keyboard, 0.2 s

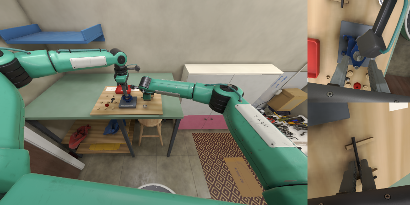R -44 505 580, -1 87 50, 0 -50 87, 10. L -180 404 528, 0 100 0, 0 0 -100, 34. Camera 535, 0 70 72, 100 0 0

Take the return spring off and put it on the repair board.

L> f1
